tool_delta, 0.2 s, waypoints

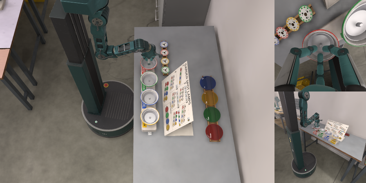R 42 1589 1097, 1 100 2, -87 2 -48, 18, tips 0 -18 151, 14 8 151, -15 8 151. Base. Camera 1741, -2 88 47, 100 3 0

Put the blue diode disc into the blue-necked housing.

R500500500500500500499t500498501i504502502m497502502 B500500500
